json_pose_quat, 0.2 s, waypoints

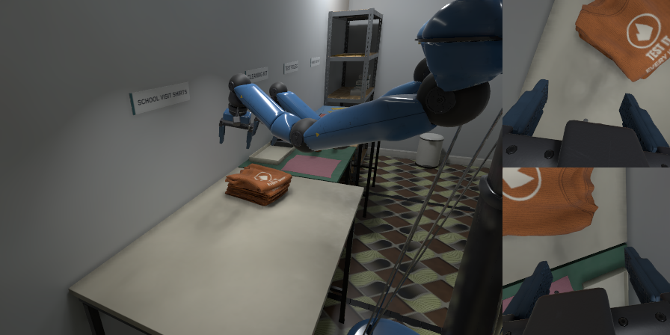R 701 -326 225, 34 -4 -94, 94 -1 34, 94. L 708 -72 278, 22 -14 -97, -95 -27 -18, 93. Base. Camera 166 894 619, 41 -83 -37, -90 -43 -3
{"right": {"position": [0.701, -0.326, 0.225], "rotation": [0.136, 0.704, 0.689, 0.107], "gripper": 0.094}, "left": {"position": [0.708, -0.072, 0.278], "rotation": [0.011, -0.785, 0.606, -0.131], "gripper": 0.093}, "base": [0.000, 0.000, 0.000]}

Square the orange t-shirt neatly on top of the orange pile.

{"left": {"position": [0.705, -0.081, 0.299], "rotation": [0.028, -0.743, 0.659, -0.111]}}
